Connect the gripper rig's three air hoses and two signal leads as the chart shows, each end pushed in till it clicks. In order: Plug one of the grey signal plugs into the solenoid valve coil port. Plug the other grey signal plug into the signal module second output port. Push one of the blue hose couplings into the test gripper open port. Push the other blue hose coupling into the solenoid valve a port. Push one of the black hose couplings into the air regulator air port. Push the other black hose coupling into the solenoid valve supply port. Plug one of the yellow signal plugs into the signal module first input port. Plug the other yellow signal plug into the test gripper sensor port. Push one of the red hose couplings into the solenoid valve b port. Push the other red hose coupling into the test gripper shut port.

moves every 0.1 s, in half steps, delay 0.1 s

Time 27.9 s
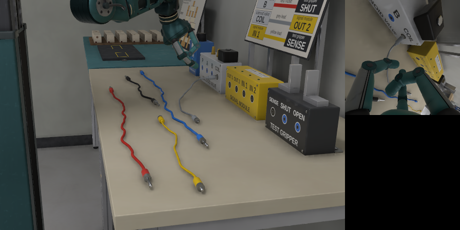C517 R523554568558580483538456419023t500483645i481489599m483510653e454509515

R490500430496548498500
R490500430496550498500
R490500430498550497500
R489504428496548498500
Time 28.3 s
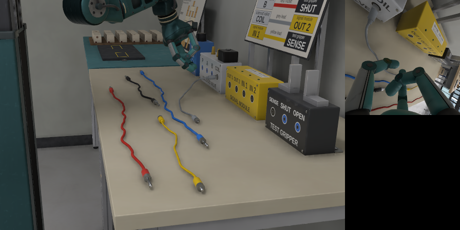C517 R521554553549579462506454412023t500483645i481489599m483510653e451510511

R491504427496548498500
R491506427498548497500
R489508428498548497500
R490512433497548495500
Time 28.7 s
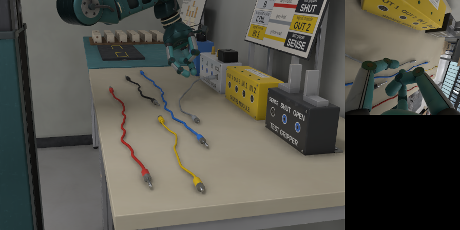C517 R518555536533577446473453416023t500483645i481489599m483510653e448510507

R490516433497548495500
R492520436497548495500
R495522441498546494500
R499530451499544496500
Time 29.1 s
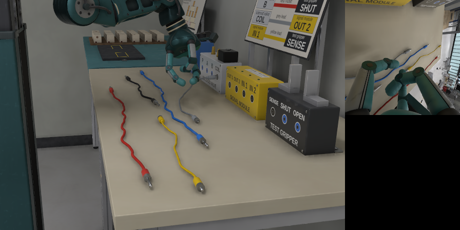C517 R516559522514575436444453432023t500483645i481489599m483510653e446510506

R503538460499538496500
R503540472498522497500
R502538482499504498500
R502526489
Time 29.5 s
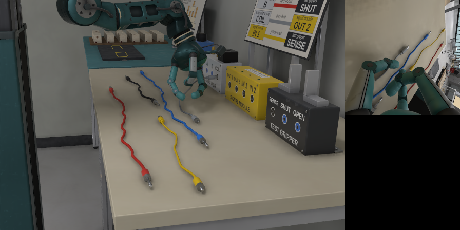C517 R516567514501575434429454447023t500483645i481489599m483510653e447510507

R501514494
hold
hold
hold
R506502487
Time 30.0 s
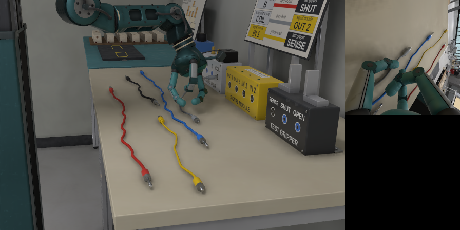C517 R516570512502575434429454446023t500483645i481489599m483510653e447510507

R509506473
R511510462501502502500
R513512461
R509516470
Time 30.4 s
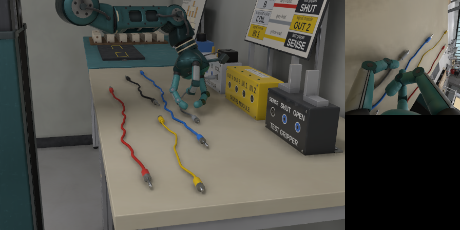C517 R518571508501575434429454446023t500483645i481489599m483510653e446510507

R505522482
R503520491
R502514496
R499510498
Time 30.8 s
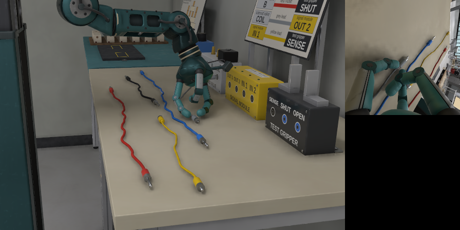C517 R519575503501575434429454446023t500483645i481489599m483510653e446510507

R499506498
R500504500
Rm499501500
Rm498501501
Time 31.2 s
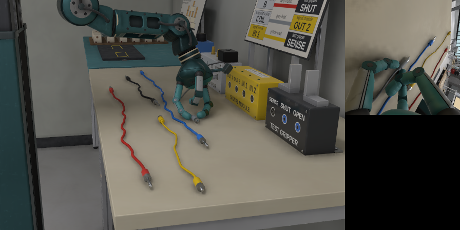C517 R519576503501575434429454447022t500483645i481489599m484509652e446510507

Rm497502501
Rt500507502
Rm505497501
Rt500508501m509495497
Rt500511498
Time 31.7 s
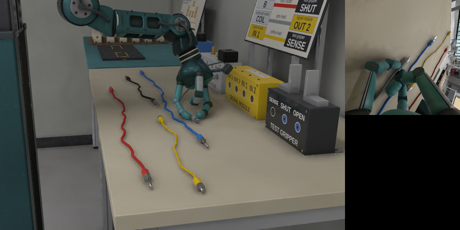C517 R519576503501575434429454447019t500488647i481489599m484509652e447510507

Rt500512496
Rt500515492m505497497
Rt500515492
Rm507496497
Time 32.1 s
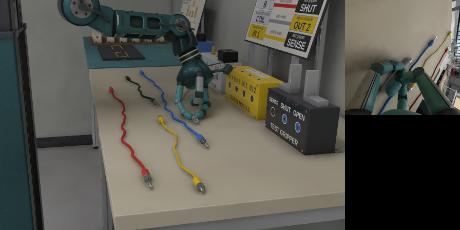C517 R519577503501575434429454446012t500494647i481489599m487507651e447510507

Rm508495496
Rt500511493m510495496
hold
hold
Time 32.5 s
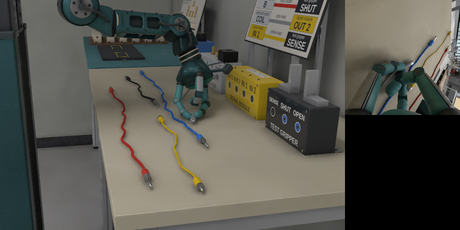C517 R519576503501575434429454446011t500497648i481489599m486508652e446510507

Rt500493501m495503500
Rt500492501
Rt500492501m495503499
Rt500492501m493504501
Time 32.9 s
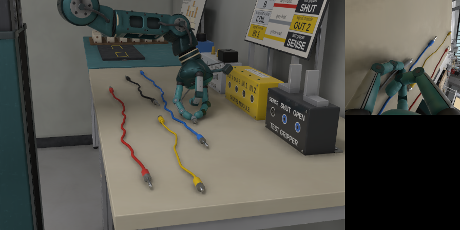C517 R519577503501575434429454446015t500492648i481489599m485509651e446510507

Rt500492501m493504503
Rt500492501m495503503
Rt500492500m500500502
Rt500492500m503498501
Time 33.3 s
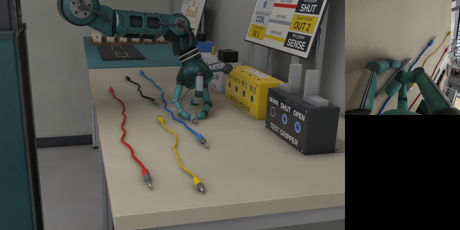C517 R519576503501575434429454446023t500485648i481489599m481511651e446510507

Rt500492500m505497501
Rt500493500m505497501
Rt500493500
hold
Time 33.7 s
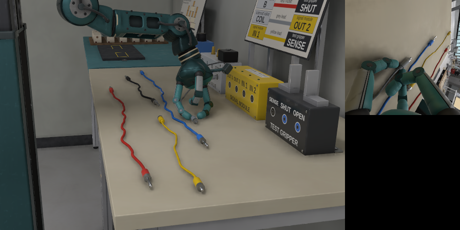C517 R519576503501575434429454447022t500481645i481489599m485509652e446510507

R501500502
R503482501
R503466501t500506502m495503499
R502472506498504501500t500508500m496502499
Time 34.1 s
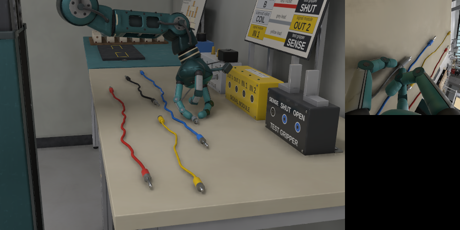C517 R519575503501575434429454446024t500476646i481489599m487508653e446510507

R502486513498510501500t500506500
R505492518500514500500
R505494523500514500500m499500501
R505494523500514500500
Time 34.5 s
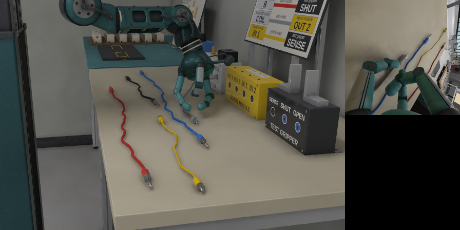C517 R519571505497575434426454451022t500483646i481489599m483510652e448510508

R503496519500512500500t500500499
hold
R499498503500502500500
hold
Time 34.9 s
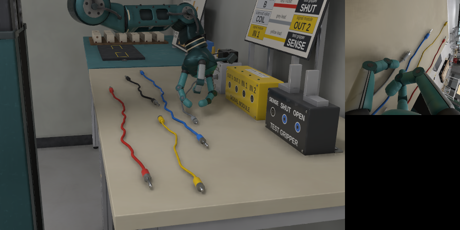C517 R520570509492575434422454457023t500483645i481489599m483510653e452510510

R500500500
hold
hold
R498502497500494500500
R496504491500486500500
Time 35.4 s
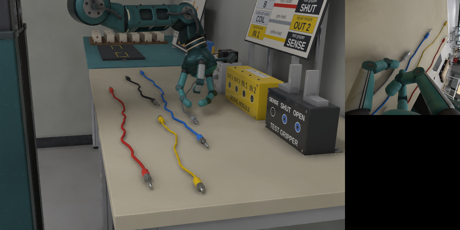C517 R520570509492575435422454457023t500483645i481489599m483510653e452510510

R494504487500482500500
R493504485500480500500
R493506485499478498500
R495506484499476498500
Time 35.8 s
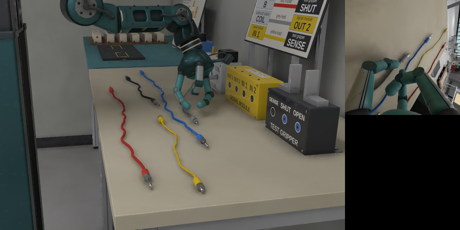C517 R519571507500575434428454448023t500483645i481489599m483510653e448510508

R494506483500476500500
R494506483500478500500
R496514483500486500500
R500522486
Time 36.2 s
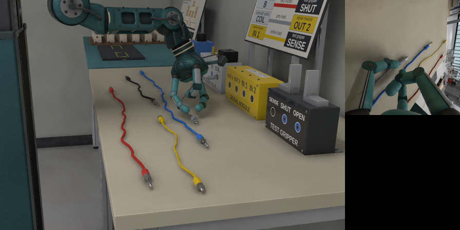C517 R518572503511575435438454437023t500483645i481489599m483510653e440509505

R501522490
R502516496
R502510499
R500506500
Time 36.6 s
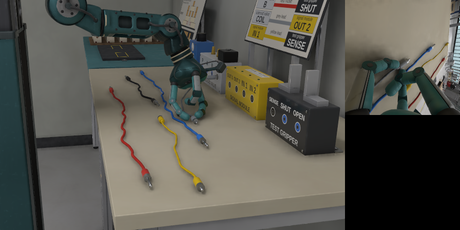C517 R518576501513575435439454435023t500483645i481489599m483510653e440509505

hold
Rm498501501
Rm497502502
Rm495503502
